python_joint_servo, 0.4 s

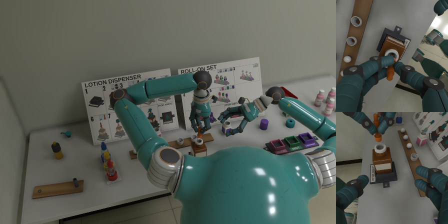R joints 70 54 -29 116 -74 68 -124, 423 -8 170, -12 82 -56, 99 16 1, 73, tips 0 -46 145, 12 45 147, -12 44 147. L joints 111 60 -57 123 108 -101 128, 378 101 196, -1 -1 -100, -80 -60 1, 1, tips 0 10 146, 12 -5 145, -12 -11 147. Torso joints 404. Base. Camera -577 200 1058, 78 2 -63, 1 -100 -3
right.servo_j([1.223, 0.939, -0.508, 2.024, -1.287, 1.189, -2.167])
right.gripper.move(0.073)
right.move_thumb(0.000, -0.046, 0.145)
right.move_index(0.012, 0.045, 0.147)
right.move_middle(-0.012, 0.044, 0.147)
left.servo_j([1.945, 1.046, -0.991, 2.149, 1.882, -1.759, 2.231])
left.gripper.move(0.001)
left.move_thumb(0.000, 0.010, 0.146)
left.move_index(0.012, -0.005, 0.145)
left.move_middle(-0.012, -0.011, 0.147)
torso.move(0.404)
base.move(0.000, 0.000, 0.000)

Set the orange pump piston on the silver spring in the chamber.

right.gripper.move(0.074)
right.move_middle(-0.012, 0.045, 0.147)
left.servo_j([1.941, 1.046, -0.994, 2.167, 1.863, -1.750, 2.241])
left.gripper.move(0.000)
left.move_thumb(0.000, 0.005, 0.143)
left.move_middle(-0.012, -0.003, 0.144)
